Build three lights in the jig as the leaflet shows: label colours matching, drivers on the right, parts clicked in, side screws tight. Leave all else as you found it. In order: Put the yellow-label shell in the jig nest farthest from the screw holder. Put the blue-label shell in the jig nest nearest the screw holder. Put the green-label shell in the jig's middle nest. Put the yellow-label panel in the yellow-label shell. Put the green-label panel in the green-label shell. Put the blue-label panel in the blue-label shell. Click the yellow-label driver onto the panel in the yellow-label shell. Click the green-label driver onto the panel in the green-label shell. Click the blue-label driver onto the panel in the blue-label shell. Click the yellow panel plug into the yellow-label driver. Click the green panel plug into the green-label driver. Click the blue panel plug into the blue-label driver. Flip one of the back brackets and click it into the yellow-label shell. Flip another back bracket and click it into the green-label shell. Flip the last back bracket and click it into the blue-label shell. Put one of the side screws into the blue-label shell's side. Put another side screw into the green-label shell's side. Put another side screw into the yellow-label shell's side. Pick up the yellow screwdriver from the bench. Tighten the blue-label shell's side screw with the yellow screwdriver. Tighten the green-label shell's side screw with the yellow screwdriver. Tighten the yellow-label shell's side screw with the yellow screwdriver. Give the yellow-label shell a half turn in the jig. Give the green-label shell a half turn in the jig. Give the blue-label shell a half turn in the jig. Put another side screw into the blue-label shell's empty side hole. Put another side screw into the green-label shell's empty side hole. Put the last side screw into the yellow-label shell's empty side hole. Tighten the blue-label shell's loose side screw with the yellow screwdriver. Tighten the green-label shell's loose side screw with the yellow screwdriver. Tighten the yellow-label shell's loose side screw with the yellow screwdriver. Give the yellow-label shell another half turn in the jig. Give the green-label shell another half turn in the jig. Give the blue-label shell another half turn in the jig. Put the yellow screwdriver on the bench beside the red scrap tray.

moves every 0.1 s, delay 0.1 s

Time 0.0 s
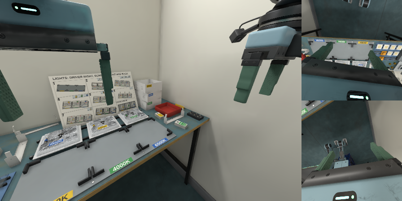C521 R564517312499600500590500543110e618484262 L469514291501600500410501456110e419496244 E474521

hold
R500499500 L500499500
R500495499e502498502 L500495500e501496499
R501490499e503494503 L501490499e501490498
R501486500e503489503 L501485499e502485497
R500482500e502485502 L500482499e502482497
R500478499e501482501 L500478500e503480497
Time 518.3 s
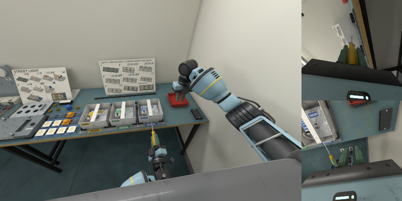C542 R547606375500600500599500515020e591573315 L506647337486500599441581492026e448624251 E492542

L499499504492500557500e495496511
L499500504492501558500e496496510
L499500504492501559500e497496509
L499500504492500559500e498496510
L499500504492500559500e498496510
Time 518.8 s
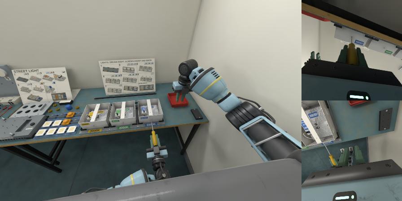C542 R547606375500600500599500515020e591573315 L506647337486501599401498486026e447622255 E492542

L499500504492500559500e498496510
L499500504492500559500e498495511
L499500504492500559500e498494512
L499500504492500558500
L499500504492500558500
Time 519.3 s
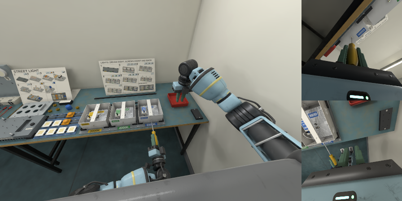C542 R547606375500600500599500515020e591573315 L506647337485500599457410494026e446620260 E492542

L499500504492500559500
L499499504492500559500e498492514
L499500504492500559500e498491515
L499500504492500559500e499491514
L499500504492501559500e499491513
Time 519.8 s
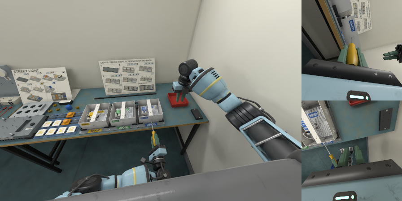C542 R547606375500600500599500515020e591573315 L506647337485500599567426510026e446616267 E492542

L499499504492501559500e499491514
L499500504492500559500e501490514
L499500504493500559500e502490514
L499500504492500559500e502489514
L499499504492500558500e502488514
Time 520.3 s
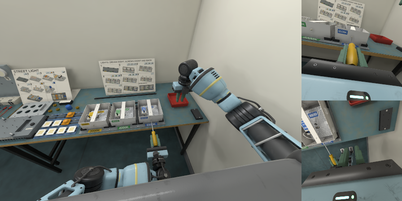C542 R547606375500600500599500515020e591573315 L506647337485500599598516515026e446613272 E492542

L499499504492501558500e502488514
L499500504492501559500e503487515
L499500504492501559500e505486515
L499500503493501555500e505487513
L500500499495500535500
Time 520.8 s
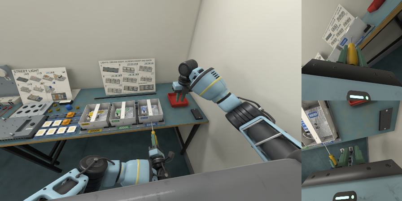C542 R547606375500600500599500515020e591573315 L506647338486500599531595505026e448607279 E492542

L501500495499500510500
L502500490503500480500
L503500487506500456500
L502500491507500446500
L501500497508500444500
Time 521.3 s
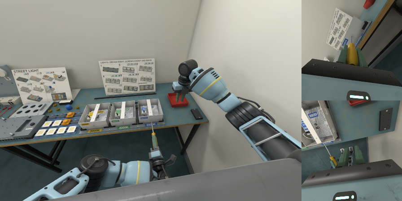C542 R547606375500600500599500515020e591573315 L506647334486500599534594505026e448608277 E492542

L500500500508500444500e496510489
L500500500508500445500
L500500500508500445500
L499500500508500445500
L499500499508500444500e498508489
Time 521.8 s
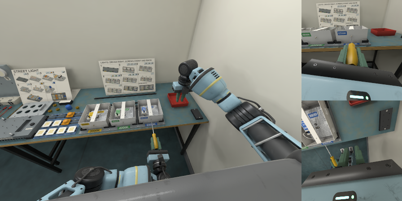C542 R547606375500600500599500515020e591573315 L507647333485500599599506515026e446615268 E492542

L500500499508500444500
L501500500507500444500
L500500500507500445500
L500500500508500445500e499505490
L500500500508500444500
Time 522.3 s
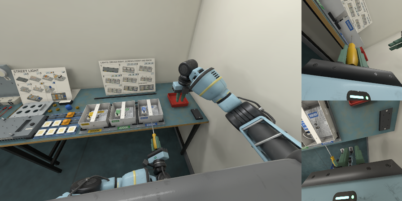C542 R547606375500600500599500515020e591573315 L507647333485500599563423510026e445618263 E492542

L500499500508500444500
L500500500507500444500e500505491
L500500500508500444500
L500500500508500444500
L500500500508500444500e500503492
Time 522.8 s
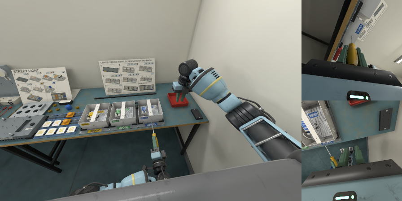C542 R547606375500600500599500515020e591573315 L507647333485500599464407495026e446621258 E492542

L500499500508501444500
L500500500507501445500
L500500500507500445500
L500500500508500444500e502502494
L500500499508500444500
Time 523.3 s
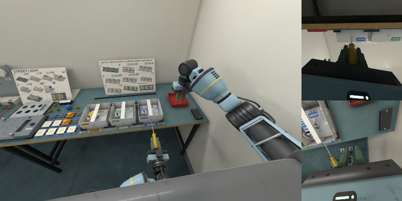C542 R547606375500600500599500515020e591573315 L507647333486501599402486486026e446623253 E492542

L499500500507500444500
L500500500507500446500e502502494
L500500500507500453500
L500499500506500462500
L500500500503500474500
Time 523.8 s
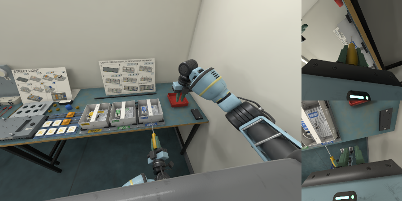C542 R547606375500600500599500515020e591573315 L506647333486500599441580492026e447624249 E492542

L500500500502500485500
L500500500501500493500
hold
hold
hold
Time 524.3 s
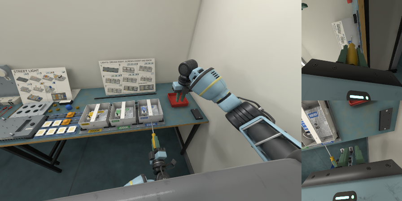C542 R547606375500600500599500515020e591573315 L507647333486500599458591494026e447625248 E492542

hold
L499500505
L499500509
L499499509
L499500507
L499500507
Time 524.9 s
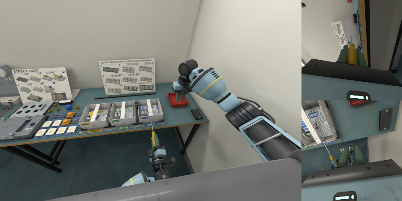C542 R547606375500600500599500515020e591573315 L506647337486500599458591494026e448624250 E492542

L499499506
L499499504
hold
hold
L499499504497500524500e498497508
L499499504494500549500e496496511
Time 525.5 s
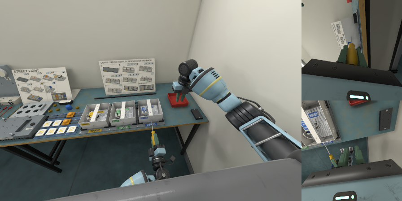C542 R547606375500600500599500515020e591573315 L506647338486500599458591494026e448624251 E492542

L499500504492501559500e496497510
L499500504492501560500e497497509
L499499504492501560500e497496510
L500499504492500560500e497496510
L500500504492500560500e498496511
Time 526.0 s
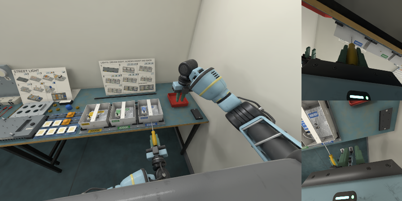C542 R547606375500600500599500515020e591573315 L506647338486501599402512486026e447622255 E492542

L499500504492501560500e498495511
L499500504491501561500e497494511
L499500504491501560500e498494511
L500501504492500560500e499495512
L500500504492500561500e499495512
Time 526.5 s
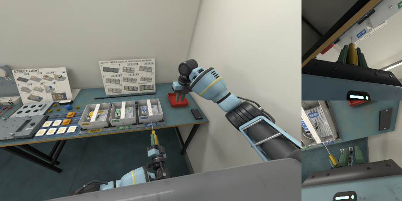C542 R547606375500600500599500515020e591573315 L506647338485500599447416493026e446620260 E492542

L499500504491500560500e498494512
L499500504491501560500e498492513
L499501504492501561500e499492513
L499501504492500560500e500492513
L499500504491500560500e500492514
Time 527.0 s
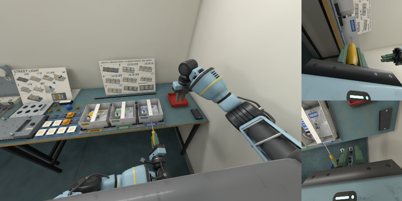C542 R547606375500600500599500515020e591573315 L506647338485500599552415508026e446617266 E492542

L499500504491500561500e500490514
L499500504492500561500e501490514
L499500504492500560500e501490514
L499500504492500560500e501489515
L498500503492500560500e502487515
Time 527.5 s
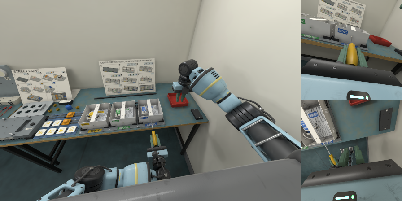C542 R547606375500600500599500515020e591573315 L506647338485500599598511515026e447612272 E492542

L498500503492501560500
L499499503492500561500
L500500503492500560500
L499500503493500556500
L499500499495501536500
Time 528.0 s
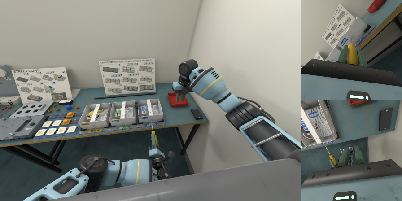C542 R547606375500600500599500515020e591573315 L506647338485500599533594505026e449606279 E492542

L500499495499501510500
L502500490503500480500
L503501487506500456500e498511488
L502500491507500446500
L501500497507500445500
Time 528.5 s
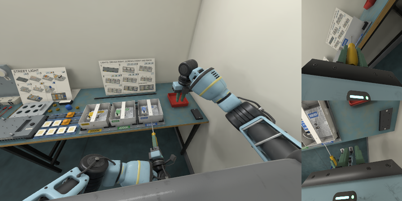C542 R547606375500600500599500515020e591573315 L506647334486500599535593505026e449607278 E492542

L500501499507500445500
L500500500508500445500
L500499500508500445500e497509489
L500500500508500444500
L500500500508500444500
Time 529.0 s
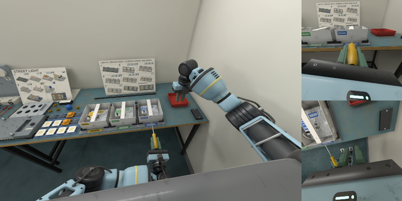C542 R547606375500600500599500515020e591573315 L507647333486500599598516514026e446613271 E492542

L500500500507500445500e498507489
L500499500507500445500
L500499500508500444500
L499500500508500444500
L499500500508500445500e499506491
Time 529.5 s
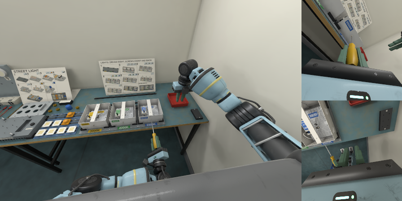C542 R547606375500600500599500515020e591573315 L507647334485500599562422509026e445618264 E492542

L500500499507500445500
L501500500507500444500
L500500500508500444500e501504491
L500500500508500444500
L500500500507500444500
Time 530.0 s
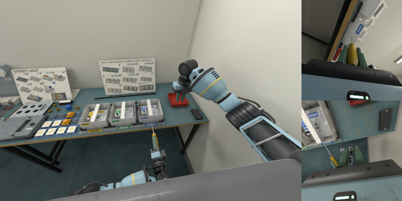C542 R547606375500600500599500515020e591573315 L506647333485500599454411493026e446621257 E492542

L500500500507500444500e500503492
L500500500508500445500
L500500500508500445500
L501500499508501444500
L500499500508500444500e500502495
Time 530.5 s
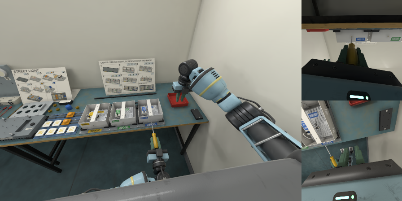C542 R547606375500600500599500515020e591573315 L507648333486501599402486486026e446623253 E492542

L499500500507500445500
L500499500508500446500
L500500500507500453500
L500500500505500463500
L500500500503500474500
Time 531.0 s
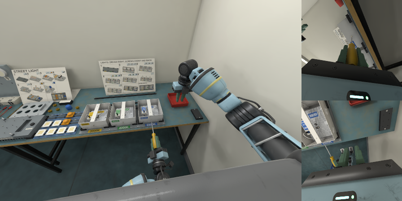C542 R547606375500600500599500515020e591573315 L507647333486500599435576491026e447624250 E492542

L500500500502500484500e500500501
L500500500501500493500
L500500500
hold
hold
hold
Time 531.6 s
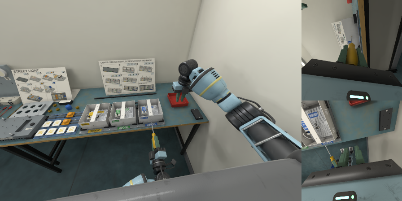C542 R547606375500600500599500515020e591573315 L507647333486500599458591494026e447624249 E492542

L499500505
L498499510
L498499510
L499500507
L499500506
L499500506
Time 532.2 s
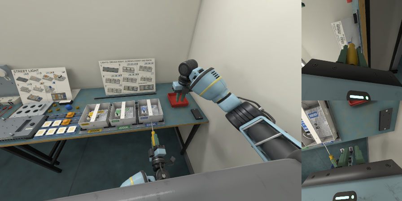C542 R547606375500600500599500515020e591573315 L506647337486500599458591494026e448624251 E492542

hold
hold
hold
L499500504497500524500
L499500504493500549500e497497509
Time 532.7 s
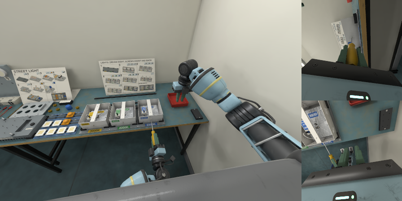C542 R547606375500600500599500515020e591573315 L506647338486500599455589494026e448624252 E492542

L499500504492500559500e496496511
L499500504492501560500e496496510
L499500504492500560500e497496509
L499499505491500560500e498495510
L499500505491500560500e498495511
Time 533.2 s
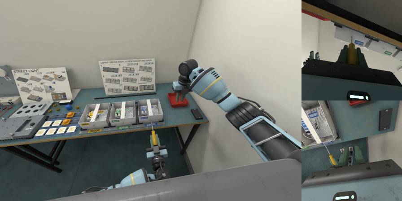C542 R548606375500600500599500515020e591573315 L506647338486500599401500486026e447622256 E492542

L499500504492500560500e497495511
L499500504492501560500e498495511
L499500504491500560500e498494511
L499500504491500560500e498494512
L499500504492501561500e498494513
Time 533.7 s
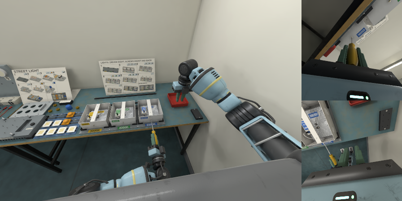C542 R547606375500600500599500515020e591573315 L506647338485501599456410494026e446620261 E492542

L499500504492501560500e498493513
L499500504492500560500e499492513
L499500504492500560500e500492513
L499500504492500561500e500492513
L499500504492500561500e500491513
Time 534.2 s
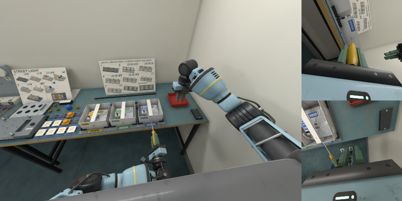C542 R547606375500600500599500515020e591573315 L506647338485500599561421509026e446616266 E492542

L499500504492500560500e501490514
L499499504492500560500e501489514
L499499504492500560500e501489514
L499500504492501560500e502488515
L499500504492501560500
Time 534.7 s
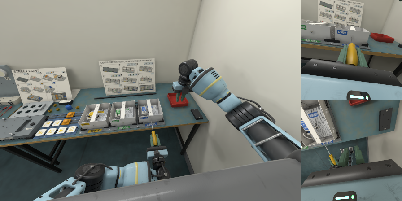C542 R547606375500600500599500515020e591573315 L506647338485500599597522515026e447612273 E492542

L499500504492500560500
L499500504492500561500
L499500504492501561500
L499499503492501556500e506485515
L500499500495500536500
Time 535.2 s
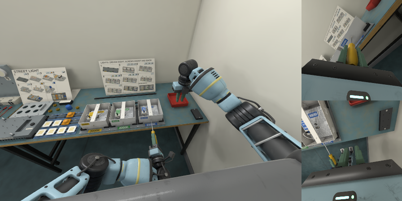C542 R547606375500600500599500515020e591573315 L505647338486499599523597504026e449606280 E492542

L501500495499500510500
L502501489503501480500e494512489
L503500487506500456500e491520481
L501500492507500446500
L501500497508500445500
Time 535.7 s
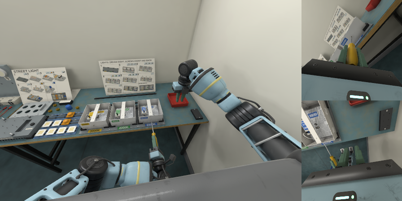C542 R547606375500600500599500515020e591573315 L507647334486500599545589506026e448608278 E492542

L500499500508500445500
L500500500508500445500
L499500499508500444500e497508489
L500500499508500444500
L501500500507500445500
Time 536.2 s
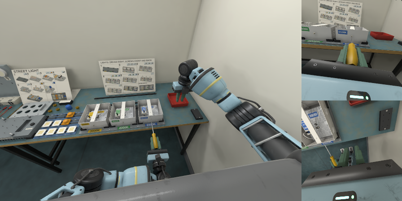C542 R547606375500600500599500515020e591573315 L507647334485500599599494514026e446615269 E492542

L500501500507500445500
L500500500508500445500e499506490
L499500500508500444500
L500500500508500444500
L500500500508500445500
